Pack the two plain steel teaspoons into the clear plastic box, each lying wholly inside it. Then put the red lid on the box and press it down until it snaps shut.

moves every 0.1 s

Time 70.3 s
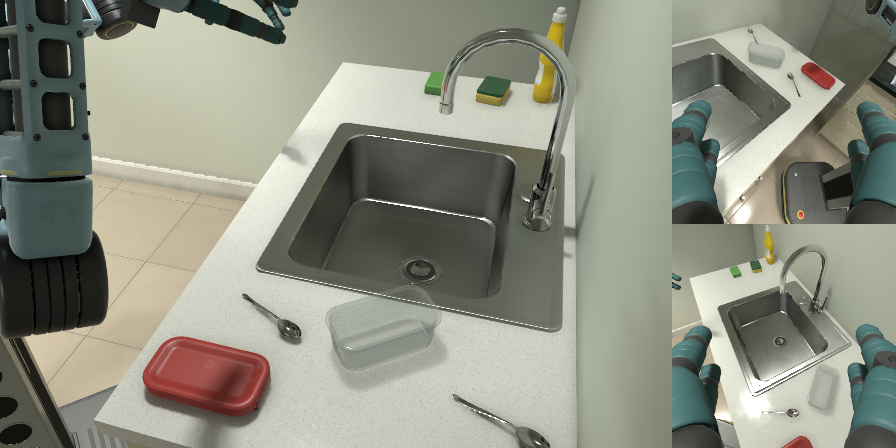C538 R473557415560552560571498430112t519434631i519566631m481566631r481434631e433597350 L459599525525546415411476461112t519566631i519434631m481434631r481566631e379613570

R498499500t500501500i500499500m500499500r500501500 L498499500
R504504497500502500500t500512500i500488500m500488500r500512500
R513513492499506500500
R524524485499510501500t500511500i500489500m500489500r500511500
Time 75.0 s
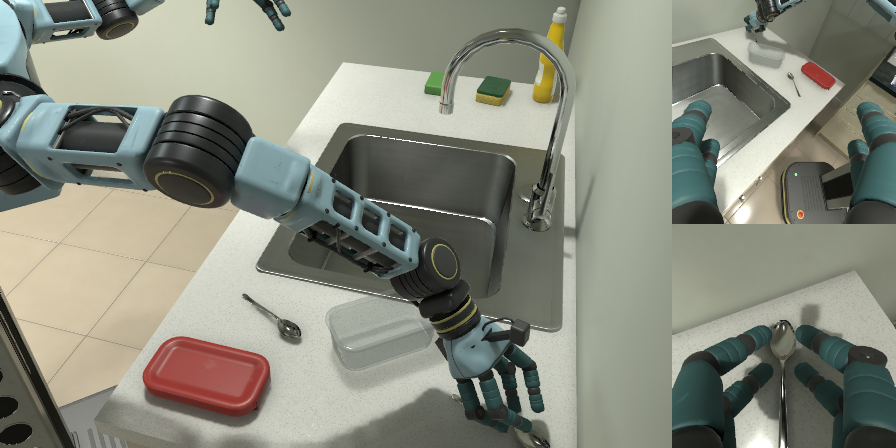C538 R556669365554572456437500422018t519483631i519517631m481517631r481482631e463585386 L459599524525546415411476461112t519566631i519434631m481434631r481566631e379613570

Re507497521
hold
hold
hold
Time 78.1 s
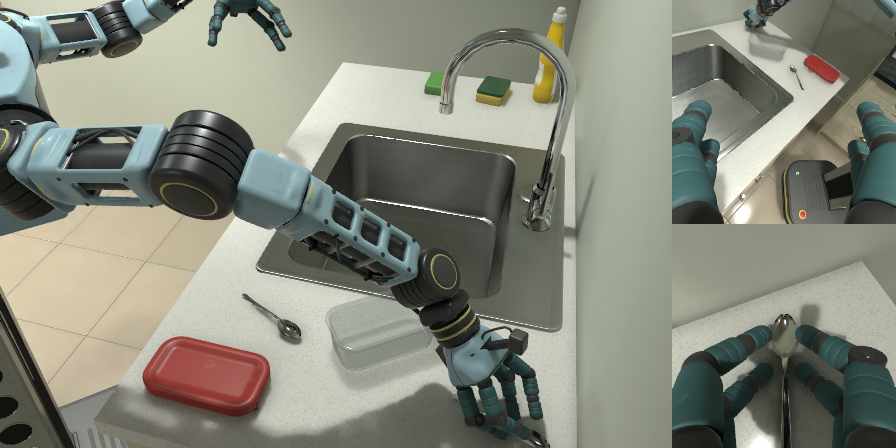C538 R556673365554572456437500423018t519483631i519517631m481517631r481482631e462590388 L459608524525546415411476461112t519566631i519434631m481434631r481566631e379623570

R498499500
Rr500501500
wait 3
Rm500500499
hold
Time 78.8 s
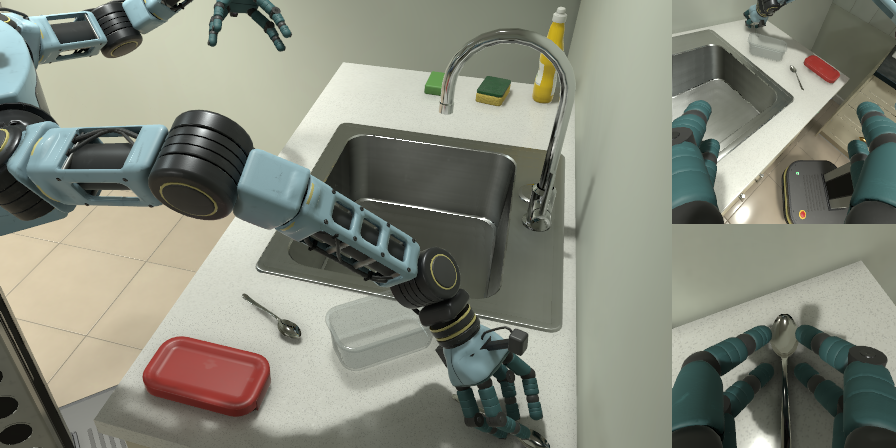C538 R556673365554572456437500423018t519483631i519517631m481517631r481483631e462590388 L459608524525546415411476461112t519566631i519434631m481434631r481566631e379623570

R499498500r500500499
R499497500t500504500i500494499m500496500r500506499
Rt500505500i500494500r500505500
R498497501
Rt500505500i500495500m500496500r500504500
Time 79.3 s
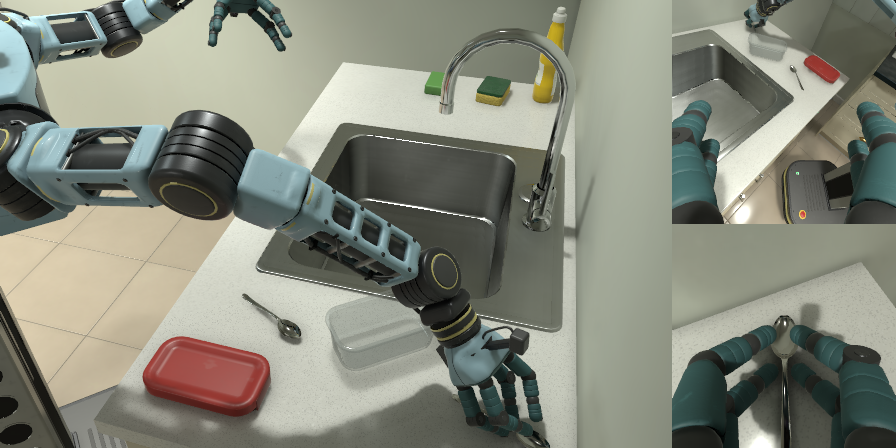C538 R556673365554572456437500423009t519487631i519512631m481513631r481487631e462590388 L459609524525546415411476461112t519566631i519434631m481434631r481566631e379623570

Rt500505500i500495500m500496500r500505500
Rt500505500i500495500m500496500r500505500
Rt500505500i500495500m500496500r500505500
Rt500501500i500498500m500499500r500501500
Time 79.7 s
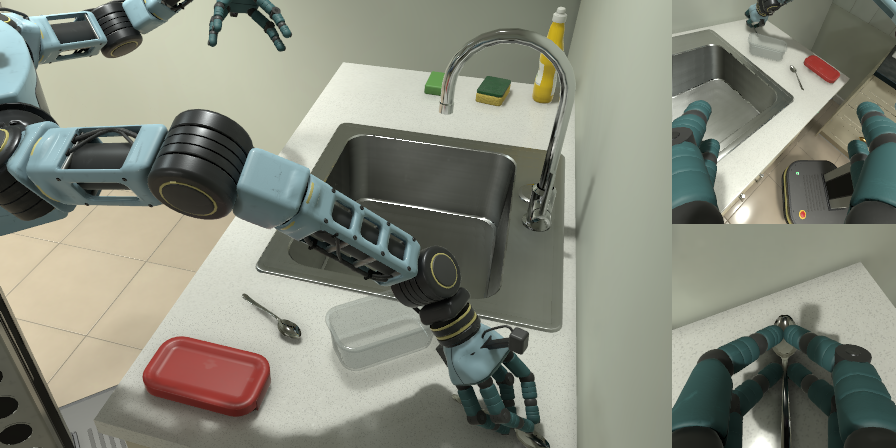C538 R556673365554572456437500423000t519493631i519507631m481510631r481491631e462590388 L459608524525546415411476461112t519566631i519434631m481434631r481566631e379623570

Rt500503498i500494497m500494497r500506497
Rt500506496i500490494m500490495r500511494
Rt500507496i500488493m500488494r500513493
Rt500501499i500497498m500496498r500504498
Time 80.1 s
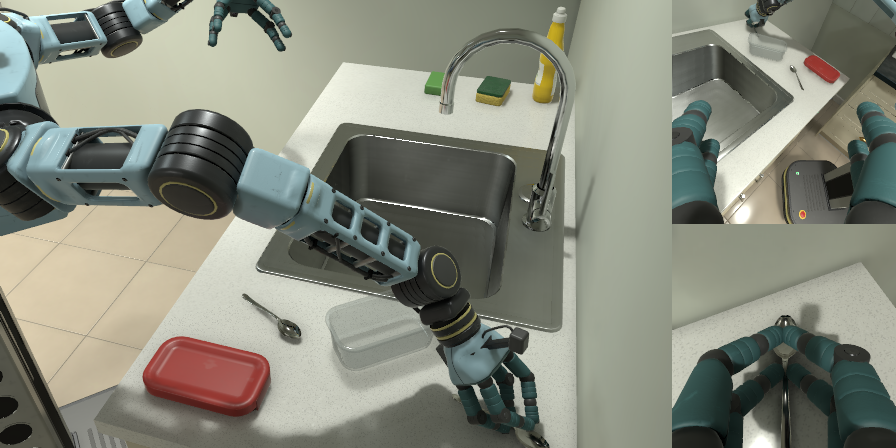C538 R556673365554572456437500423000t519494630i519505630m481509630r481493630e462590388 L459609524525546415411476461112t519566631i519434631m481434631r481566631e379623570

Ri500498499m500497499
hold
Rt500501500
R498495501
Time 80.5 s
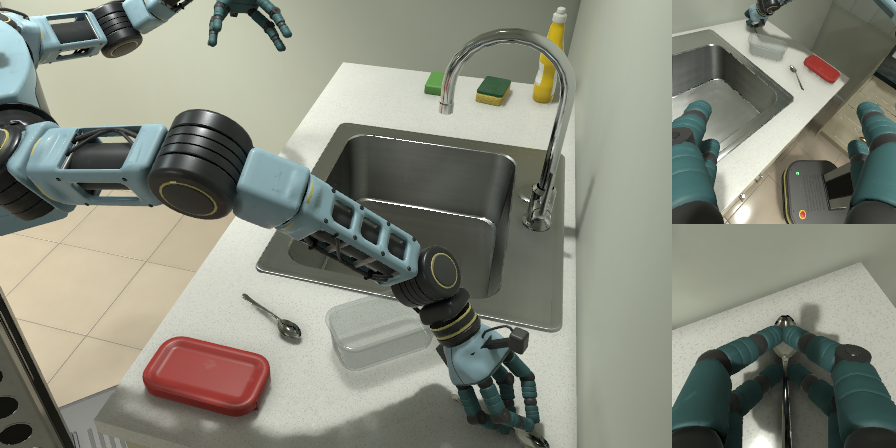C538 R556673365554572456437500423000t519493630i519506630m481510631r481492631e462590388 L459608524525546415411476461112t519566631i519434631m481434631r481566631e379623570

R496487502
R494476505501498500500
R489465510502495502500
R485460514502490503500t500502499
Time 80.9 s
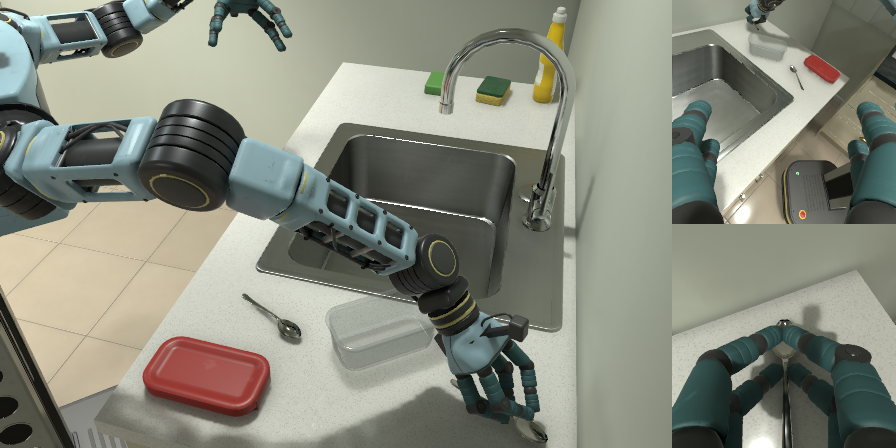C538 R555667367555572458438501421000t519492630i519506630m481510631r481492631e460585385 L459609524525546415411476461112t519566631i519434631m481434631r481566631e379623570

R481460519503485505500
R478464523504481507500i500497499
R477469525504479508500
R476474527504478509500
